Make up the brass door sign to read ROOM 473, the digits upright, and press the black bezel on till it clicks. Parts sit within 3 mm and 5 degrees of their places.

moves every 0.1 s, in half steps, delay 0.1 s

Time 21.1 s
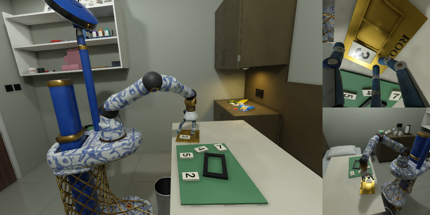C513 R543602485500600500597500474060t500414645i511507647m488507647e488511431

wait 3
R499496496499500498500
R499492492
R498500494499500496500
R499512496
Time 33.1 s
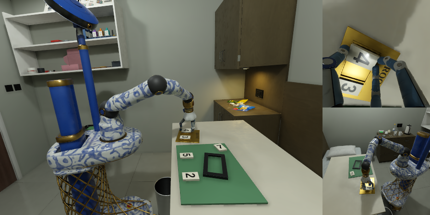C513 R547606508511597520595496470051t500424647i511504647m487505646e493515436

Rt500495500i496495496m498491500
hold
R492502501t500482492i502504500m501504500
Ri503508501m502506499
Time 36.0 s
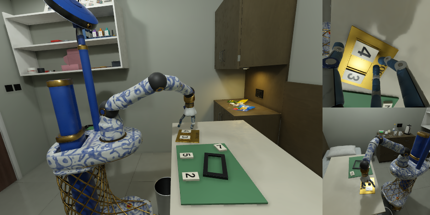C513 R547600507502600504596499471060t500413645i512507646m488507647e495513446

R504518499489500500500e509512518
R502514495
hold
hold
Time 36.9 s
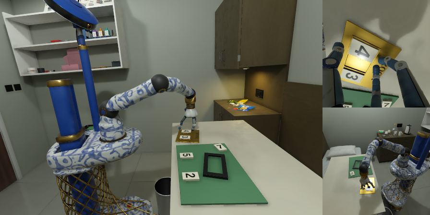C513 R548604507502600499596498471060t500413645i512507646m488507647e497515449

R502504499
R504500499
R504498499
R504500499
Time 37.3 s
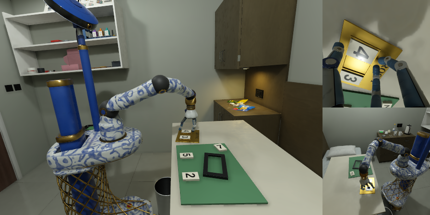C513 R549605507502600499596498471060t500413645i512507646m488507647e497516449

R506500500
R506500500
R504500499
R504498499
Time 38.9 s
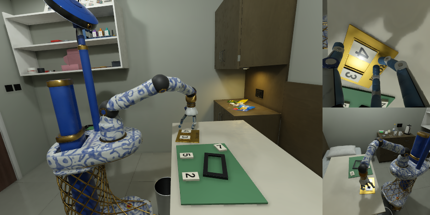C513 R549602509500600500597500475060t500413645i512507646m488507647e497515451

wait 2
R500474496e495492493
R504450488501496497500e488480485
R512440464504480482500e470460453
R521444441506462464500e453448424
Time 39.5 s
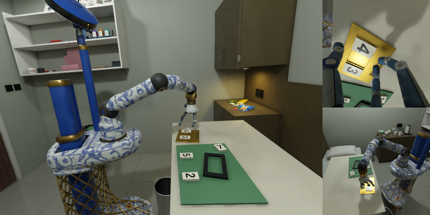C513 R550594506505600501598495481060t500413645i512507646m488507647e494511446

R525458429501448457500
R528476426494440455500
R530490425485436459500
R530496425477436466500e462490442
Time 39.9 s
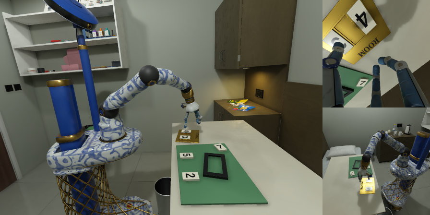C513 R557587491535593506591464523060t500413645i512507646m488507647e482502430

R532500424471434479500e476508453
R536504423464434490500e488518462
R534508426464434500500
R535510427464432511500
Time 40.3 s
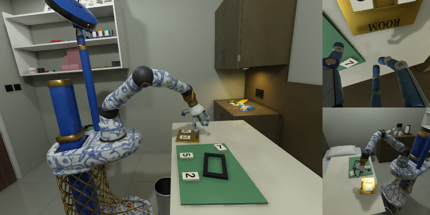C513 R564588474542591503564468570060t500413645i512507646m488507647e479506422

R535512432467432521500
R532516437472432527500e534556500
R530520442478434534500e543564512
R528524449483436536500e547564530
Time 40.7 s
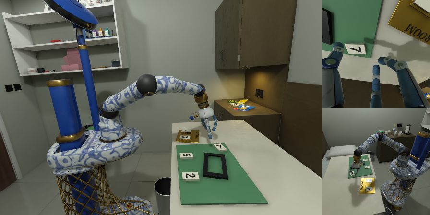C513 R570591460523597501525494596060t500413645i512507646m488507647e486517421

R522530462489444534500e549562542
R516534475493456528500
R510532486498472518500
R506526493500486511500
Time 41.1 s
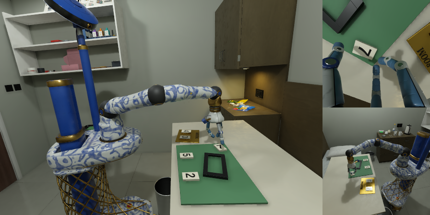C513 R573598453502600501493500600060t500413645i512507646m488507647e494528429

R501516497500494504500
R500508500498498501500
hold
hold
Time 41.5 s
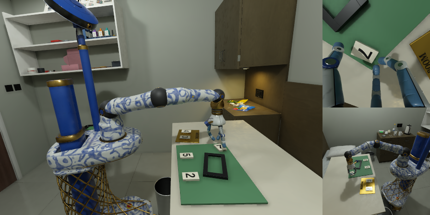C513 R573601453500600500490500600060t500413645i512507646m488507647e495530430

hold
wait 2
R499510503500498500500
R497522503500496500500
R497528503500496500500
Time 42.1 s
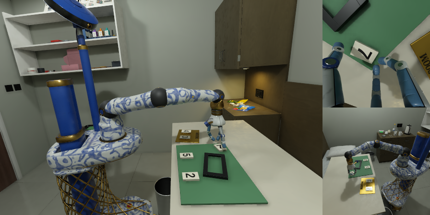C513 R573603453500600500489500599060t500413645i512507646m488507647e496531430

R497526503500496500500
R499522503
R500516500
R500510500
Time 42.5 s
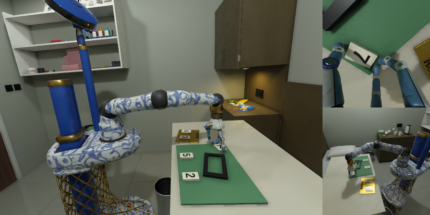C513 R573608454500600500487500599060t500413645i512507646m488507647e496533430

hold
hold
R500500500
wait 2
Rt500515502
hold
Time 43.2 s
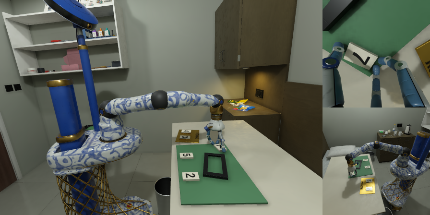C513 R573608454500600500487500599057t500417646i512507646m488507647e496533430

Rt500516501
Rt500518499
Rt500520498
Rt500521499i499497500m499498500
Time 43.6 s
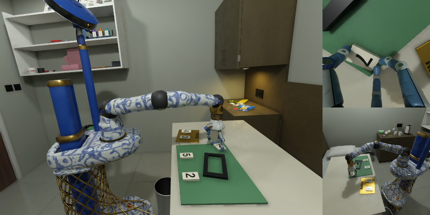C513 R573608454500600500487500599051t500431645i512511647m489510647e496533430

Rt500518501i499492499m499494499
Rt500516505i499487498m499489498
Rt500515507i499482496m499484497
Rt500517507i499479494m499480495
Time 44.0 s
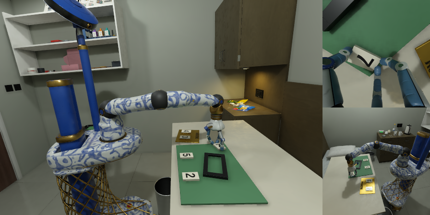C513 R572608454500600500487500599051t500431647i512510648m488510647e496533430

hold
hold
R498478501t500510497i501501500m502502500
R496454506501502497500t500508495i501503500m503504500
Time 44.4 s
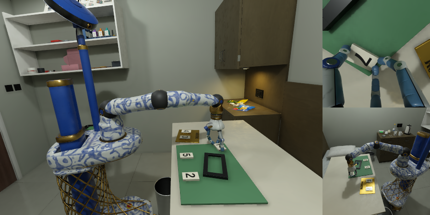C513 R572607454500600500487500599051t500427648i511506646m487506647e496532430

R482436521501514485500t500507494i501503500m504505500e471450468
R469432537502528470500t500511496i501499500m503500500e448428447
R462444546506542459500t500511501i499494499m501495499e438418446
R459464549512552457500t500510507i497490498m499490498e439422461
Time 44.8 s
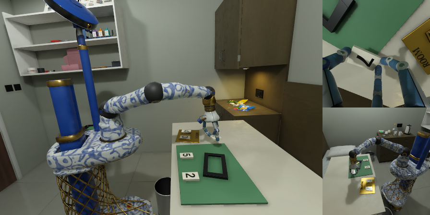C513 R568593461519598499506500600052t500432641i514512648m490512647e487518421

R457478552520558463500e447432477
R458484554529562468500e457440492
R461490555534564481500t500507501i499497499m499497499e474456503
R461494555536564493500t500508501i499495498m499495499e486470509
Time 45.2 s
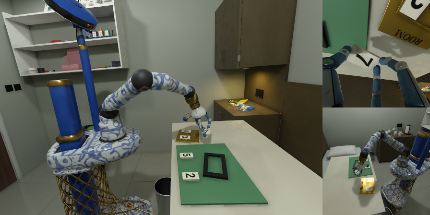C513 R560589473542591502546477586051t500429646i512509647m488509647e478505420

R462496554538564505500t500509501i499493498m500493499e498486511
R466498551537562514500t500510502i499490497m501491498e504496511
R469502550536560523500t500511502i500489497m501490497e510504511
R472506546536560527500t500513503i500487497m502489497e516512509
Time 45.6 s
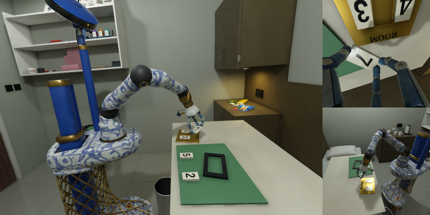C513 R553589484536593508580464548051t500428646i512507647m488507647e478503422

R475510541533558533500e520520508
R476514539530556536500e524526508
R477520536525556540500e528532511
R480526533522552541500e530536512
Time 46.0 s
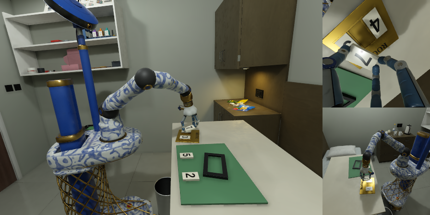C513 R547592493517597518598482502050t500426646i513505647m489505646e483508425

R486534524516544537500e529538510
R491540516511534530500
R495536510507520519500
R497528503503510509500
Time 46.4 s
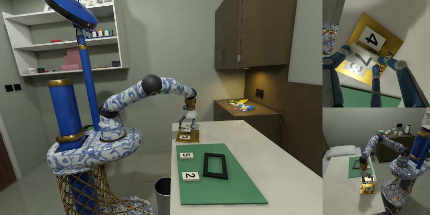C513 R544600497501597525597505477050t500426646i513505647m489505646e489516427

R498514501
R500506500
R500502500
hold
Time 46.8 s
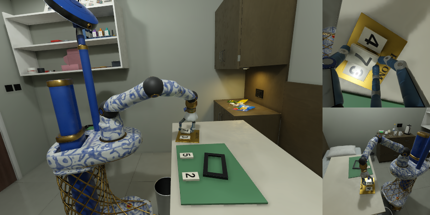C513 R544602497500597525597506475050t500426646i513505647m489505646e489517427

hold
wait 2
R499510496500500496500
R496518495501502491500
R497518497
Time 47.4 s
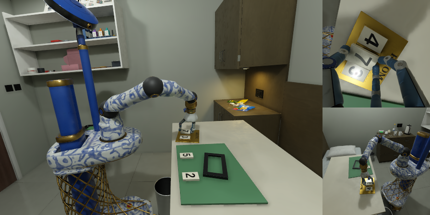C513 R544604497504597525597503475050t500426646i513505647m489505646e488516426

R497510499
R502506495
R504502492499500498500
R502500495494500496500
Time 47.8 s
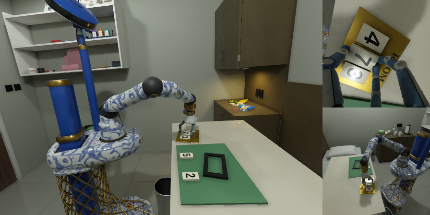C513 R544606496505597525597502474050t500426646i513505647m489505646e488516425

R500500500489500493500
R498500501490500495500
hold
hold
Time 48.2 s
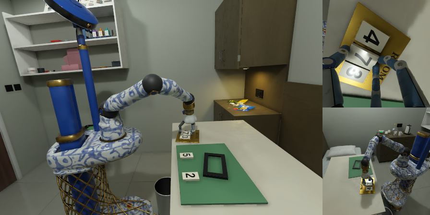C513 R544606496508598520597497474050t500426646i513505647m489505646e488513428

Rt500497501i498503500m498502501
Rt500500503i496504500m497504501
Rt500505504i495505499m496505501
Rt500501502i498502499m498503500
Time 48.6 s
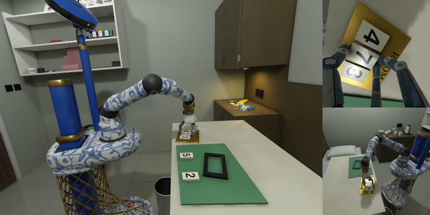C513 R544606496508598520597497474053t500426649i510509647m487509647e488513428

Rt500491498i501499500m500499500
Rt500485495i503497501m502497500
Rt500484494
R500500500t500493497i501499500
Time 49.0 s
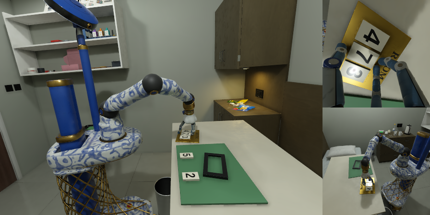C513 R544606496508598520597497474062t500412645i512507647m488507647e488513428

Rt500501500
Rt500505502
Rt500503501
Rt500501500
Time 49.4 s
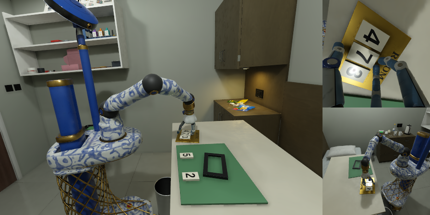C513 R544606496508598520597497474059t500414645i512507647m488507647e488514428

R500496500t500510503i516509502m485509501
R501474497t500528502i537521500m463521499e493496494
R502450489499500498500t500522500i539522499m461522499e483482489
R504430464497500492500t500507498i532518498m468519498e465460479
R507422438494502485500t500490499i522513499m478513499e446446469
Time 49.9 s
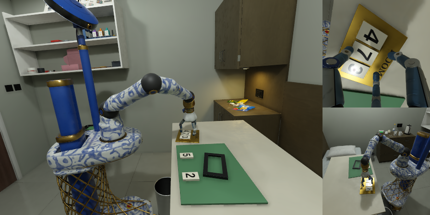C513 R545599494509598519597496474096t500438647i546526648m454526648e484509426

R512436410488504474500t500488500i518511499m482511499e432438465
R516456394483506466500t500487500i514509499m485508499e427438469
R518474387479508465500i509505499e430444477
R517486383479508472500t500493500m496502500e441456485
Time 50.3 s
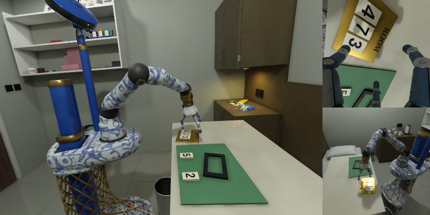C513 R548587474530595510593474473142t500422647i569540647m431540647e470497419

R519494382480506480500t500497500e454474485
R520498380483506487500e465490479
R520504382486506497500e479508472
R520508382489504506500e492524467
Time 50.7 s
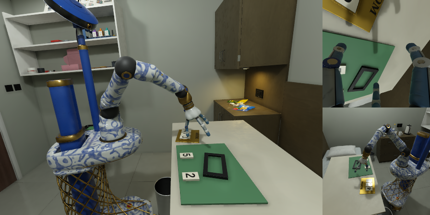C513 R552586448542591495587459473142t500418647i571541646m429541647e462494414

R523512383495504517500e506542464
R525516382498504524500e519556465
R526522384501504532500e537570474
R526528390505504537500e555580486
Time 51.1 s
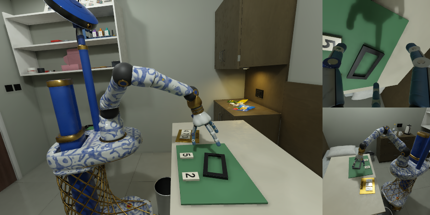C513 R556589423529595492591470472142t500418647i571541646m429541647e465506407

R523536411510504539500e565586502
R516542434511502534500
R508536465506500523500
R504528488502502512500
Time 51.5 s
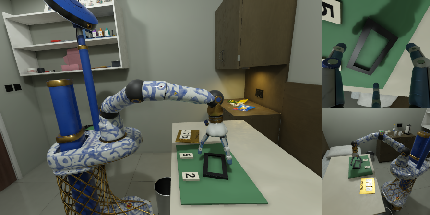C513 R559597405503600500595497469142t500418647i571541646m429541647e478522408

R501516497
R502508499
hold
hold
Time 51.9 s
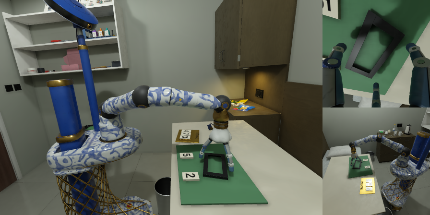C513 R559600404500600500595500468142t500418647i571541646m429541647e479524409

hold
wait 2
R500510504
R500522504
R500528504
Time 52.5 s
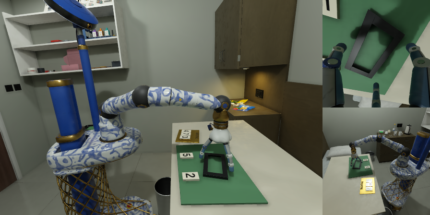C513 R559601405500600500595500468142t500418647i571541646m429541647e479524409

R499526503
R499522503
R498516501
R500508500
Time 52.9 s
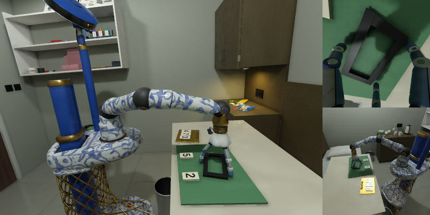C513 R559606405500600500595500468142t500418647i571541646m429541647e480526409

R500504500501500497500
hold
hold
hold
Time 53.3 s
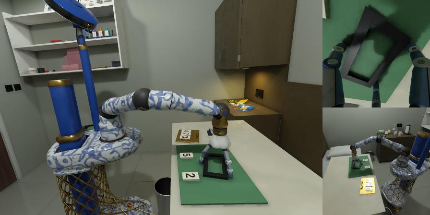C513 R559608405501600500595499468142t500419647i570540647m430540647e479527408

Rt500505500i495497500m504498500
Rt500504500
Rt500505500i495497500m504498500
Rt500506500m503498499
Rt500507500
Rt500508500m501499500
Rt500509500
Rt500511500i498498501m502497501
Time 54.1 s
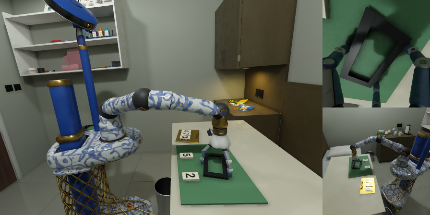C513 R559608405501600500595499468134t500427646i565539646m435539646e479527408

Rt500513501i498496502m503495502
Rt500517501i498493502m504493502
Rt500520501i497490502m504490502
Rt500524501i497487501m504487502
R500496500
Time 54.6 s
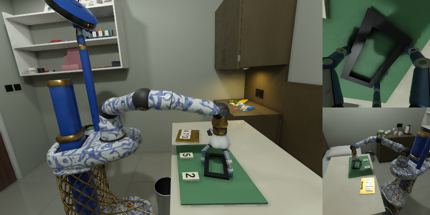C513 R559608405501600500595499468132t500431646i565540647m435540646e479527408

R498476505
R495452517499500498500t500516501i500495501m500495501e491474499
R489438547496500489500t500519501i499493502m500492501e468444495
R481436575492498477500t500522501i499490502m501489501e447416494
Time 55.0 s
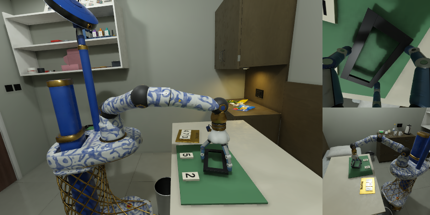C513 R559600410504600499595496468133t500431646i566541646m435541646e476520408

R470448598489498466500i497486502m502485501e434400499
R468464610491498459500i497483502m503482501e436402511
R466478617496498461500i496480502m503479501e450416525
R468484621501496468500e469430537
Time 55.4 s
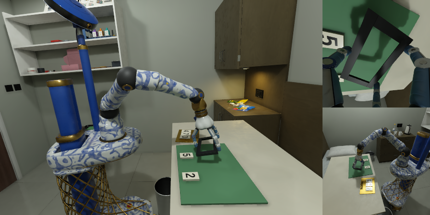C513 R554591432531595492590468471132t500429646i565539646m435538646e464500410

R470490620505496479500e487450541
R471494619509496488500e504468539
R473498619511494500500e519486534
R473500619512494510500e533500531
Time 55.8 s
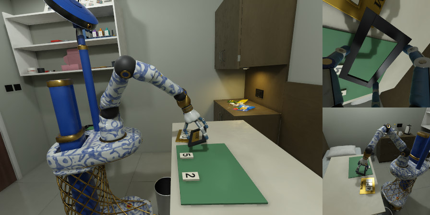C513 R548589458541591497587460472132t500428646i565537647m434536646e464492419

R475506618511496517500e546514532
R477512617508496523500e559524538
R478520615504494528500e570536547
R479528610500496534500e578546555
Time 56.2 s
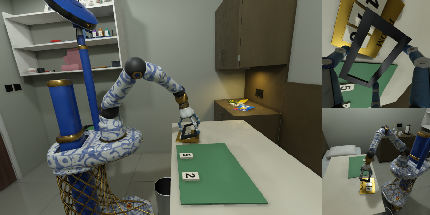C513 R543591480529596503592473472132t500428646i565537647m434536646e472494425

R483538587497496533500e572552557
R489546562497498527500e560552548
R495540532497498516500e538538529
R498528511e520522514
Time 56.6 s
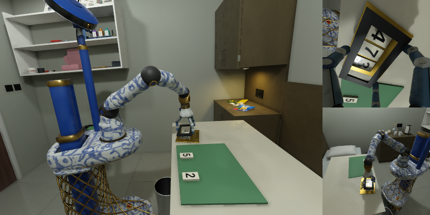C513 R539601497507600501597494475132t500428646i565537647m434536646e489506437

R499514503
R500506500
hold
hold
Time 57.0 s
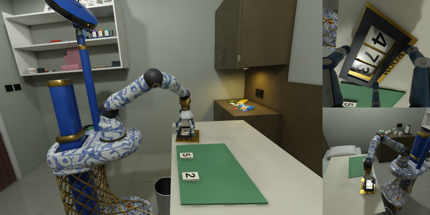C513 R539603497506600501597494475132t500428646i565537647m434536646e489507438

hold
hold
R500500500
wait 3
R498508501
R498516501
R500516500
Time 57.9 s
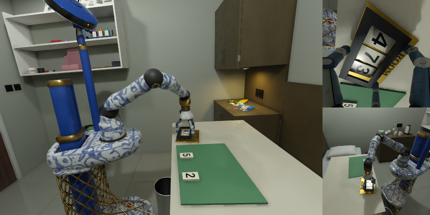C513 R539605497506600501597494475132t500428646i565537647m434536646e490508438

R500512500
R503506503
R506502504
R505502502499500503500
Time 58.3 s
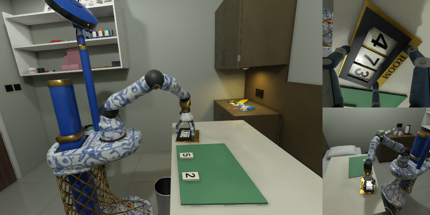C513 R540607498506600501597494475132t500428646i565537647m434536646e491509439

R503506501498500507500
hold
R500504500
hold
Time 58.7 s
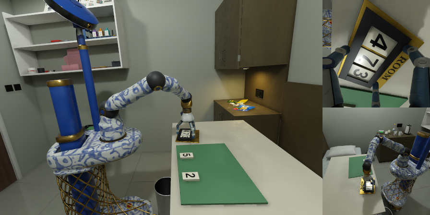C513 R540608498503600501597497475132t500428646i564537647m434536646e492511440

R500500500500500500500
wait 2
Rt500513502i500501500m501501501
Rt500499500i500500501m500500501
Ri501500500m499500500
R500498500t500498500i502499500m498499500
